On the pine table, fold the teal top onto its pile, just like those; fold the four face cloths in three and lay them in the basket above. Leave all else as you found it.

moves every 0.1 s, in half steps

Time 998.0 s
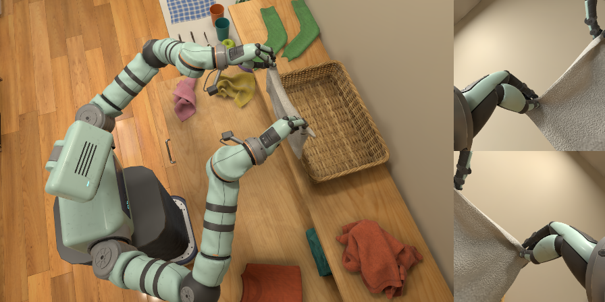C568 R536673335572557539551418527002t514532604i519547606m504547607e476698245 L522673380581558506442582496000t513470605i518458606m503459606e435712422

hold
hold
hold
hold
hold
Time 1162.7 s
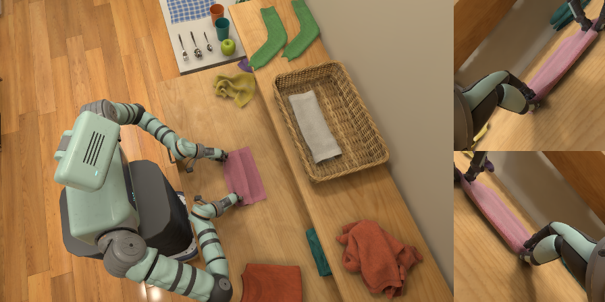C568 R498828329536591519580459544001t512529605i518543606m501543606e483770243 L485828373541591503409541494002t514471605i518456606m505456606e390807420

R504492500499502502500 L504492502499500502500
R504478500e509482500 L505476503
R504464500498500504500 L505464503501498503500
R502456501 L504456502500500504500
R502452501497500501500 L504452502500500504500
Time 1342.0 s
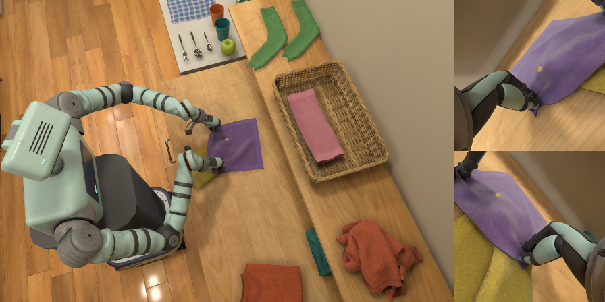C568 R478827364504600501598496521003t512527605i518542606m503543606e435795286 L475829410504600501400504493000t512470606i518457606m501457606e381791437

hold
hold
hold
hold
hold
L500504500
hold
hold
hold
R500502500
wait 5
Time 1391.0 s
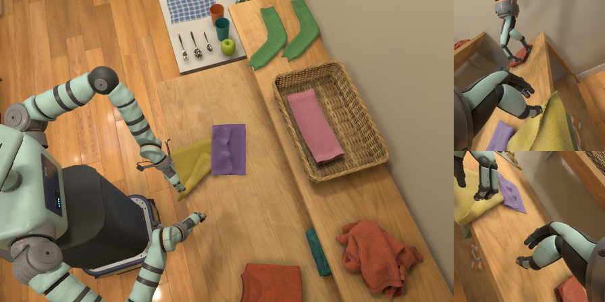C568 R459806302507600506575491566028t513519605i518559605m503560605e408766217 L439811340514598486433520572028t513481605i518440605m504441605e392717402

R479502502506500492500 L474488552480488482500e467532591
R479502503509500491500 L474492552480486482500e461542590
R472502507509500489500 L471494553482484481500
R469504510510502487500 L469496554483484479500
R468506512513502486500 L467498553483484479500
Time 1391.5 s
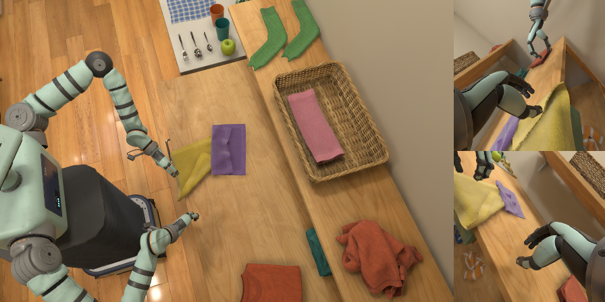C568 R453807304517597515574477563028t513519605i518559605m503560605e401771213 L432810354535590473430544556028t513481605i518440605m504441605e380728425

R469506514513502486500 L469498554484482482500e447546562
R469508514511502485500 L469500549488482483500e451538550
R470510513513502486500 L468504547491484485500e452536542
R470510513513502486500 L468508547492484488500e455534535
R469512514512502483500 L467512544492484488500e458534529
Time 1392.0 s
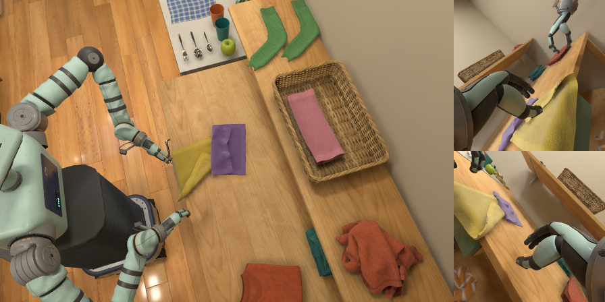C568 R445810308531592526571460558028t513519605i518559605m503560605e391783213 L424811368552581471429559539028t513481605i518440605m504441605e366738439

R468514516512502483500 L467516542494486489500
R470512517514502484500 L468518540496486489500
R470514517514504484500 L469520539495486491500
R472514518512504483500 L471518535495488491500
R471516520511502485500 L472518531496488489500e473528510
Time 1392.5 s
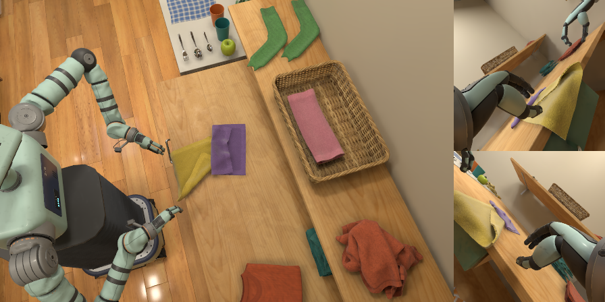C568 R438814313545582535565443551028t513519605i518559605m503560605e375797217 L416816379562574475431567527028t513481605i518440605m504441605e355747445

R472518522511502485500 L475520530496488489500e480528506
R474518523511504485500 L477522527498490490500
R474518523511504485500 L477522522497492492500
R474516523511502485500 L477522520497492492500
R477516520510502487500 L481520518499492493500
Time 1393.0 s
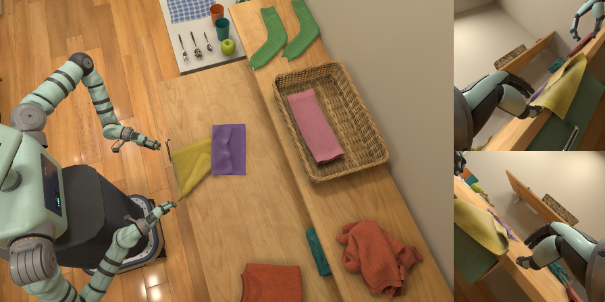C568 R431819320556572542558430543028t513519605i518559605m503560605e358808227 L411822386570568479435574519028t513481605i518440605m504441605e349755447

R485508513506502492500 L489510510
hold
hold
hold
R501498498
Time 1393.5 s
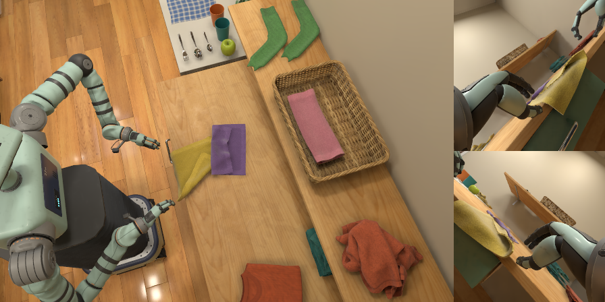C568 R430820321558570542556428541028t513519605i518559605m503560605e353810230 L410823387571567480435574519028t513481605i518440605m504441605e348757447

hold
L499498497
L500498496
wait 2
L498496499
hold
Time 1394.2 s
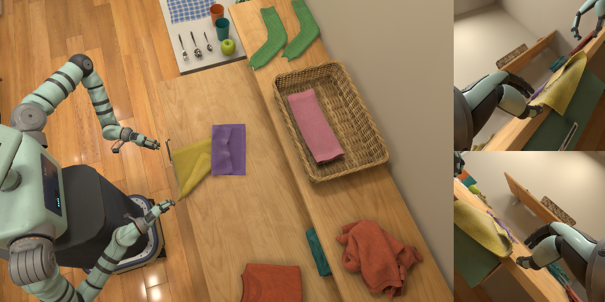C568 R431820321558570542556428541028t513519605i518559605m503560605e353810230 L410823387571567480435574519028t513481605i518440605m504441605e348757447

L498498499498500499500e471518506
L499498497e439536509
Le426542508
Le427544502
Le429546496
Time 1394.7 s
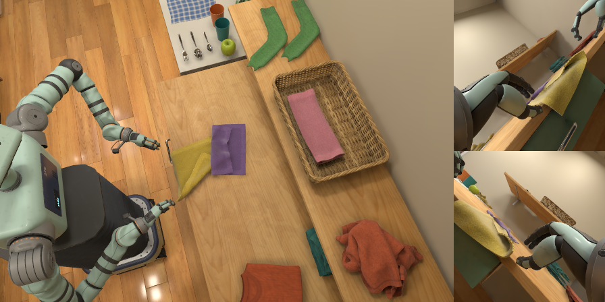C568 R430820321558570542556428541028t513519605i518559605m503560605e353810230 L410824387571567479435574518028t513481605i518440605m504441605e333765448

Le430548490
Le429552483
Le430554475
Le431556468
Le433560458
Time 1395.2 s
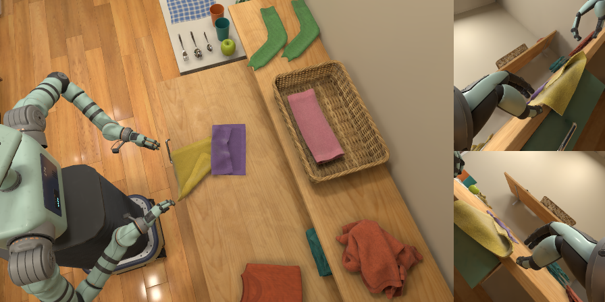C568 R430820321558570542556428541028t513519605i518559605m503560605e353810230 L410824387571567479435574518028t513481605i518440605m504441605e314779443

Le434564448
Le438564438
Le444564430
Le456558429
Le470542445
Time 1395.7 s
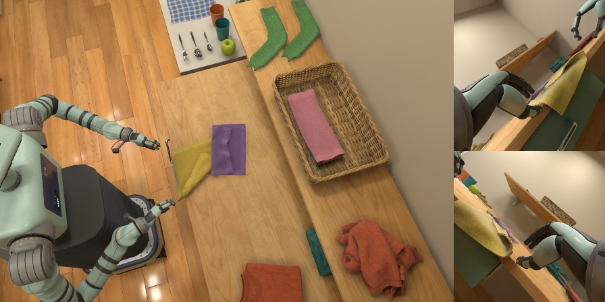C568 R430820321558570542556428541028t513519605i518559605m503560605e353810230 L410824387571567479435574518028t513481605i518440605m504441605e298796427

hold
Le496506489
hold
hold
L498496499
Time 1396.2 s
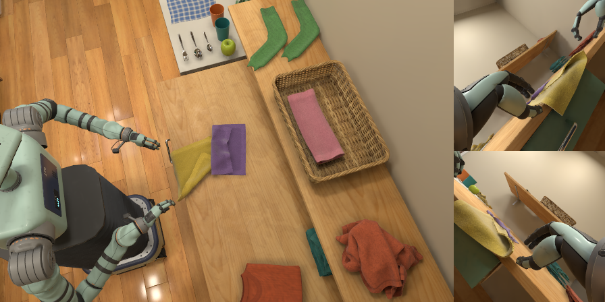C568 R431820321558570542556428541028t513519605i518559605m503560605e353810230 L410824387571567479436574518028t513481605i518440605m504441605e296798423

R498498499496498498500 L503490493501500503500
R497498501489496495500 L510486492504496511500
R498498504485494493500 L514488498505492518500
R498498504484492492500 L513490500505492522500
R497498501483492490500 L513486495506494525500
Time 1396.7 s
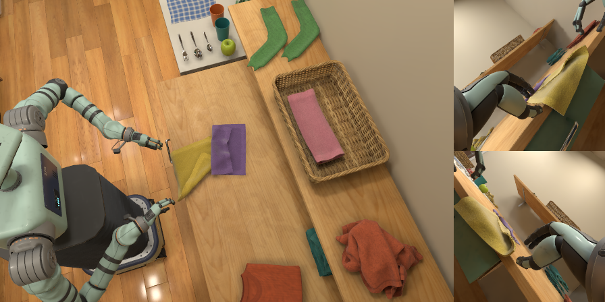C568 R430821322560571537550431552028t513519605i518559605m503560605e358809228 L413821386563577485425564517028t513481605i518440605m504441605e311785439

R496500500481490489500e536486484 L513486491506494525500
R497500503481490489500 L515488491504492524500
R498500504482488487500 L517490492504492524500
R497502503482486487500 L517490492504492524500
R497502503482484487500 L517492492503492523500e557478504
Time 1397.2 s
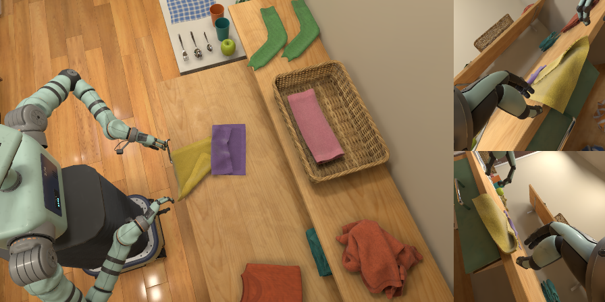C568 R430822323564570531535437569028t513519605i518559605m503560605e366805224 L418820384544589494412545514028t513481605i518440605m504441605e327777444

R497502503483482488500 L517494492503492523500
R498502504482480487500 L517496492503492523500
R500502504482480487500 L519498491501492522500
R500502504483478485500 L522500490501490522500
R501504503482474483500 L519502491502490521500
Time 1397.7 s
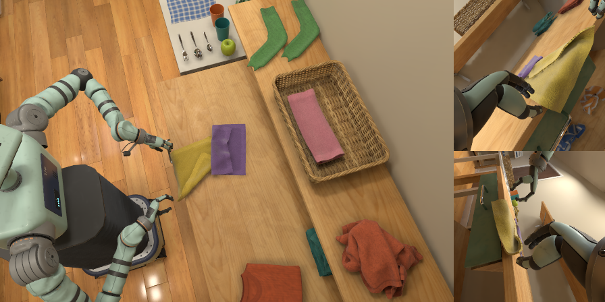C568 R430823324568566532512447584028t513519605i518559605m503560605e378798220 L423820382525597498403525506028t513481605i518440605m504441605e341774443

R503504503482474483500 L519504491502492521500
R505504504482474483500 L519506491502492521500
R506506505484474482500 L516506494502492521500
R506506505486476483500 L515508496501492518500
R505506504487478485500 L513508495499492517500
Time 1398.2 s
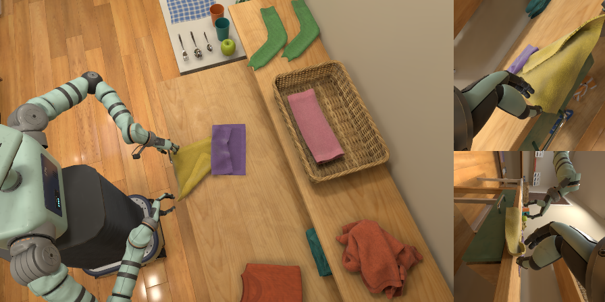C568 R432825325570560539483461591028t513519605i518559605m503560605e390790218 L427823381506600500400506499028t513481605i518440605m504441605e352773438

R506506505491480487500 L509508495500492515500
R507506508492482488500 L506510496500494513500
R507508508493484490500 L503512497499496513500
R510508507495486491500 L501514498499496513500
R510508507497490492500 L500512500500496509500
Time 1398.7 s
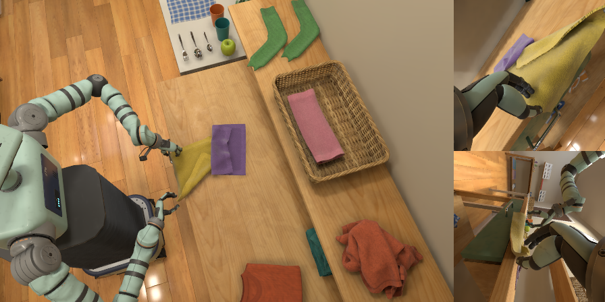C568 R435828328570555546466470589028t513519605i518559605m503560605e396786220 L428827380493600499400493494028t513481605i518440605m504441605e358774435

R510506507498494495500 L500506500500496504500
R508504506 L502502501
R506502507 L504500502
R506502505 L507498503
R505504504 L512498503
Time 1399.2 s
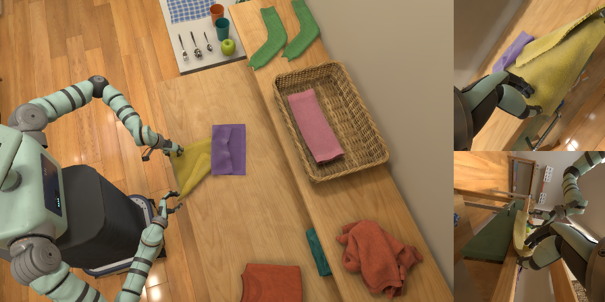C568 R438830329570555547464471588028t513519605i518559605m503560605e397788222 L430828380492600499401492493027t513481605i518441605m504441605e360774434

R505504504 L514498504
R505502504 L515498505m500499501
R503500503 L517498506
R501500503 L517498506500500500500
R502500501 L517498506i500499501
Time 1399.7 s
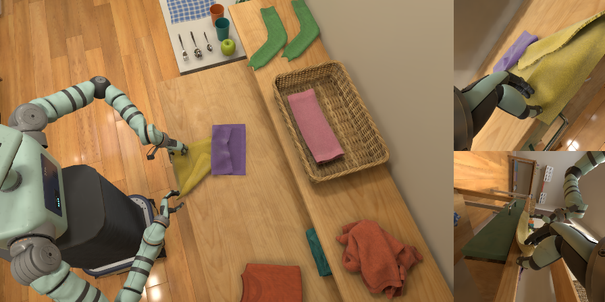C568 R439831330570555547464471588028t513519605i518559605m503560605e397789223 L435828382492600499401492493027t513481604i518441605m504441605e362774432

R502500501 L515498505m500498501e513492495
R502498501 L512498503
hold
Lm500498500
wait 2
Rt500505500i500495500m500495500 L497490501500502496500i500498500
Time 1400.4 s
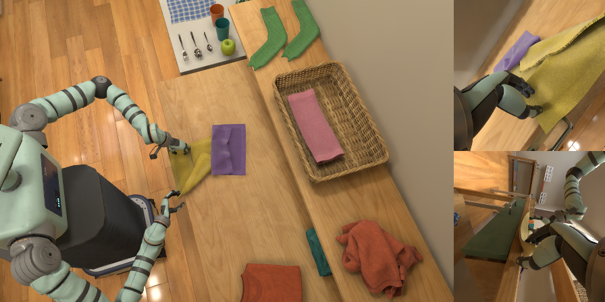C568 R439831330570555547464471589028t513519605i518559605m503560605e397789224 L437828382492600499401492493028t513481604i518441606m504440605e364772432

L496480500501502489500
Rt500505500i500494500m500495500 L494476499500502485500i500499499m499500500
Rt500504500i500494500m500495500 L492478498501502483500i500501500m500501500
Rt500504500i500494500m500495500 L488482497502502481500i500501500
Rt500504500i500494500m500495500 L486488498501502478500
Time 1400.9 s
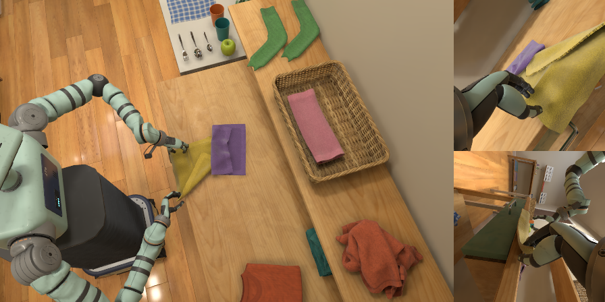C568 R439831330570555547464471588013t513526605i518551606m503552605e397789224 L436824382506600501400506495028t513481604i518440606m503440605e359773435

Rt500505500i500494500m500495500 L479490497500504476500
Rt500505500i500494500m500495500 L475492497501504474500
Rt500505500i500493499m500495500 L470492497502502472500
Rt500505500i500493499m500494500 L467494496501504470500
Rt500506500i500493498m500494500 L467496496501504470500
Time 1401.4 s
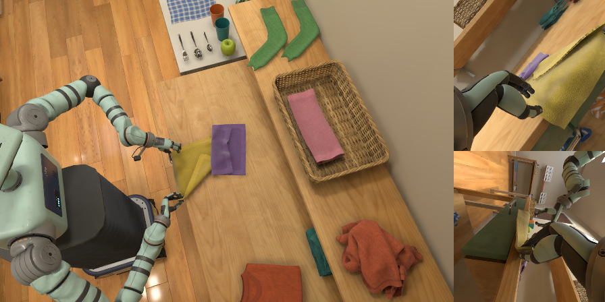C568 R439831331570555547464471588001t513531605i518544606m503545606e397789224 L430822381531595501405531498028t513481604i518440606m503440605e346779438

Rt500508499m500494499 L469498497502504468500e447524504
Rt500509497i499494498m500497498 L470502497500504467500
Rt501519493i498487495m501493496 L473508496499506464500
Rt502527488i497482491m501490494 L475516497499508464500
Rt503530486i496481490m501489494 L474522499501508465500
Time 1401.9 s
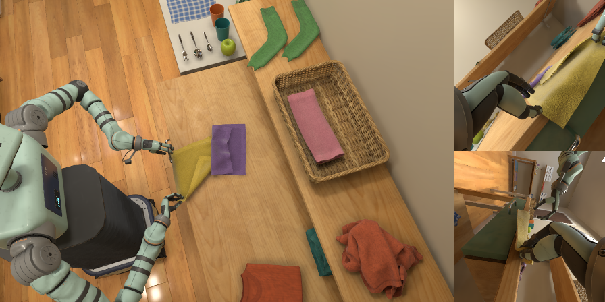C568 R439831331570555547464471588000t513532605i520541605m503543606e397789224 L424823381559581498419559502028t513481604i518440606m503440605e331787437

L478524499500506467500e452532480
Rt503528487m502490495 L484524497500504471500
L494520499499502478500
L503516499499502484500
L509512500499500488500
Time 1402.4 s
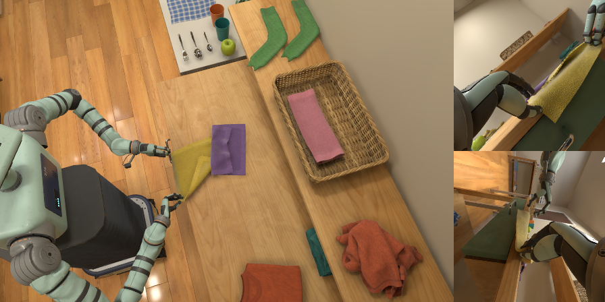C568 R439831331570555547464471589000t513533605i518541605m506543606e397789224 L422829380576565495435576504028t513481604i518440606m503440605e322795432

L512508499500500491500
L513502500
L513498500501500498500
L511496501
L511496501
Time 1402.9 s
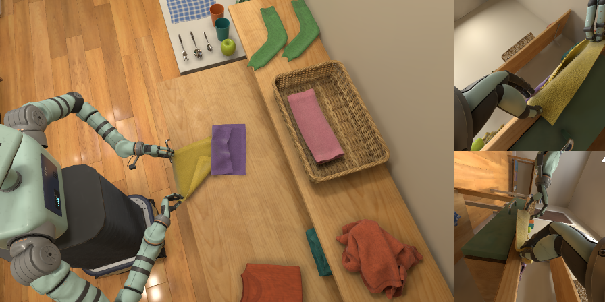C568 R439831331570555547464471589000t513533605i518541605m506543606e397789224 L425831380579562495439579504028t513481604i518440606m503440605e324797429

L511496501
L509494500
L507494499
L507496499
hold
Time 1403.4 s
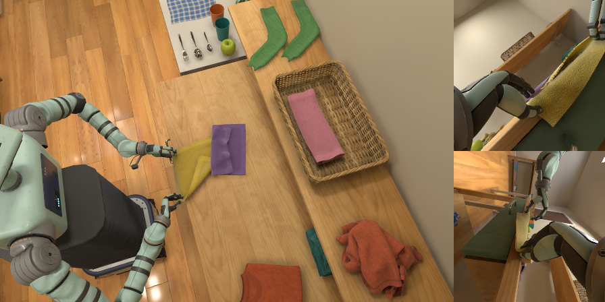C568 R439831331570555547464471589000t513533605i518541605m506543606e397789224 L428830380579562495439579504028t513481604i518440606m503440605e326797429

hold
L498496499
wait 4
R498498499
hold
hold
L498498499t500497500i500504500m500503500
L496500500t500495500i500506500m500505500
Li500506500m500505500
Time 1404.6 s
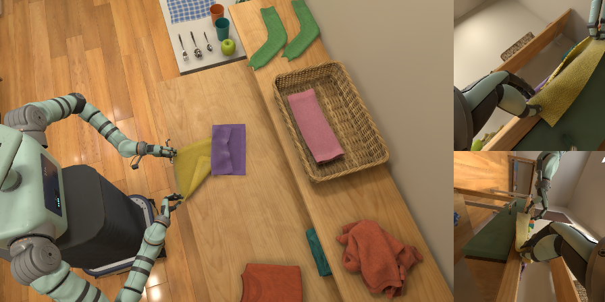C568 R439831330570555547464471589000t513533605i518541605m506543606e397789224 L428830380579562495439579504023t513479605i518443606m503443605e326797429

L496500500t500495500i500506500m500506500
L494500499t500496500i500506500m500506500
Lt500496500i500506500m500506500
L496500500t500496500i500507500m500506500
L496500500t500495500i500507500m500506500
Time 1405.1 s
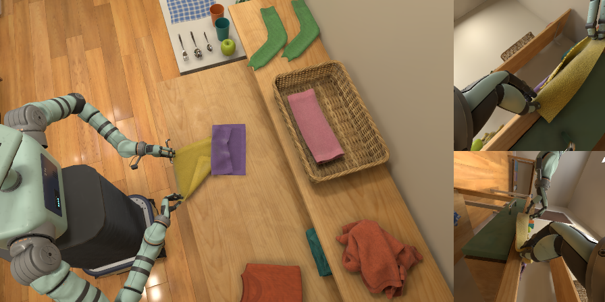C568 R439831330570555547464471589000t513533605i518541605m506543606e397789224 L427831380579561495439579504008t513472605i518452606m503451606e325797429

L494500499t499495500i500508499m500506499
Lt499495500i500509498m500508499
Lt499494499i499505498m500504498
L497502501t500492499
Lt500491497i499507497m501507497
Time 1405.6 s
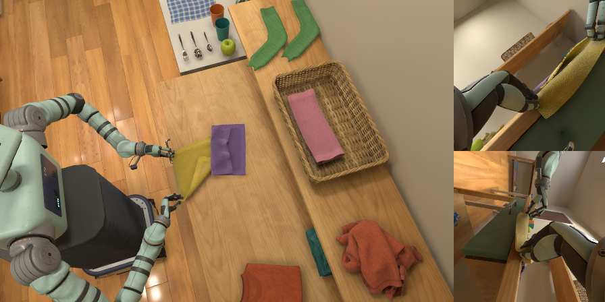C568 R439831330570555547464471588000t513533605i518541605m506543606e397789224 L427831380579561495439579504004t512471606i518457606m503451607e325797429

Lt502482494i499513495m501510496
Lt503474488i498518492m501514494
Lt503472487i496516491m501514493
Lt504479489i497511494
Lt505481490
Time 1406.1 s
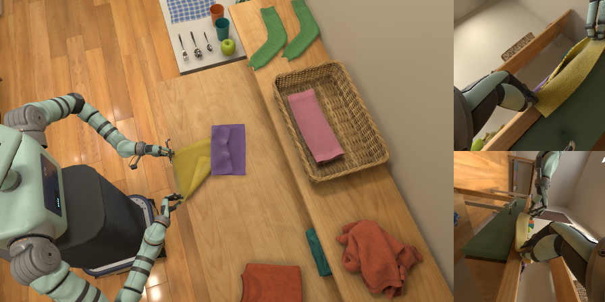C568 R439831330570555547464471588000t513533605i518541605m506543606e397789224 L426831380579561495439579504000t511462603i517464603m506452607e325797429

Li498511494
hold
hold
hold
hold
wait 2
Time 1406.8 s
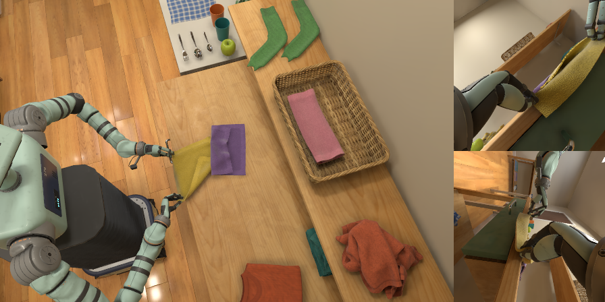C568 R439831330570555547464471589000t513533605i518541605m506543606e397789224 L426831380579561495439579504000t511462603i517464603m507452607e325797429

R498494499501504507500 L498498499t504482491i498511494m498513494
R496490498502508514500 L495494497t503491496i499502498m498508496
R496490498503510517500 L494492499t502508501i501487502m498496498
R496490498505512518500 L491490500500502500500t502518501i501479502m498489498
R496488498506514520500 L489490499t503520502i501478502m498488498
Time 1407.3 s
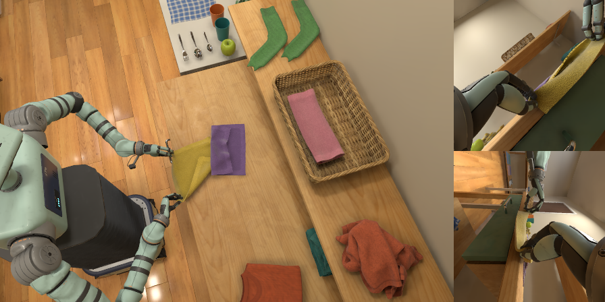C568 R439830330565563542477463590000t514533605i518541605m506543606e399787223 L425830380579562494439579505012t512472604i518451604m504445605e324796430

R497488497508514521500 L489492499t502516501i500481501m499490499
R497488497511514520500 L488494501500502500500t501506501i499487500m499494499
R497490497511516520500e492506498 L488494501i499491500
R496492498512518521500e487512499 L488496501500502500500t500499500m500501500
R496490498515520520500 L488498503499502497500i500497500
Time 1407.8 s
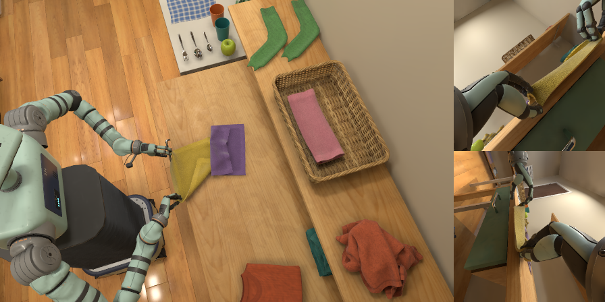C568 R438828329558571540499451587000t514532605i518541605m506543606e397788223 L422829381578562493439579506033t513482604i517436605m503435605e322795431

R497490497516520518500 L487500505499504497500i500499500m501504500
R497492497517522516500 L487500505501504498500i500500501m501504500
R497492497519522515500 L485500504501504498500i500501501m501505500
R497492497520522514500 L484500506499504497500i500501500
R495492496518522513500 L486500507499502497500i500501500m500505499
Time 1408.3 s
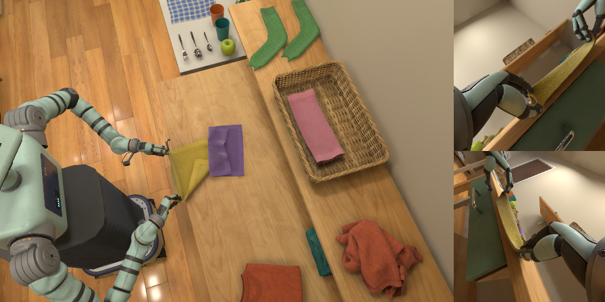C568 R438826329554573542525439575000t514532605i518541605m506543606e385798224 L419830382579560490441580508030t513481604i518438605m503439606e319793433

R495492496517522512500 L486500507499502497500i500501500
R497492497517522510500 L486502507500504496500i500501500m500504499
R497494497517522510500 L488502508m500504499
R497494497517520510500 L487502509499502497500i499501500
R497492497516520508500 L485502509499502497500
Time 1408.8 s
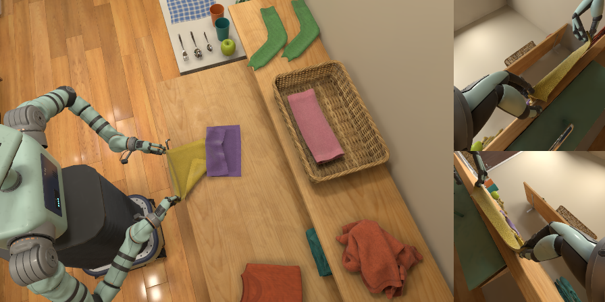C568 R437825328555572543545432558000t513532605i518541605m507545607e371807229 L416831384581558487443582509028t513481604i518440605m503441605e317792434

R497492497515520507500 L486502507499502497500
R497494497513518506500 L488502508499502497500
R497494497514518504500 L490502508m501502500
R497494497512516503500 L490502507501500498500
L491500505501500498500i498501500
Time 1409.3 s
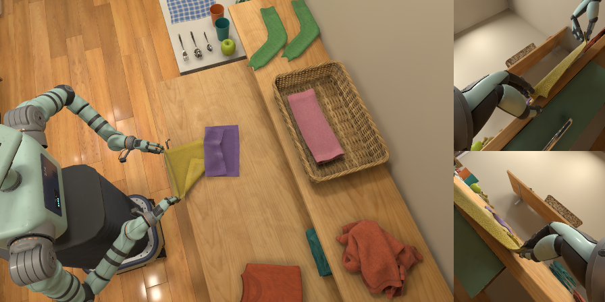C568 R437824328558570543556428542000t513532605i518541605m507545607e358813238 L413832386582556486445583510028t513481604i519440605m504440606e315791435

hold
R502496496501502498500
Lm500503498
R499496497500500500500
Lm500504498
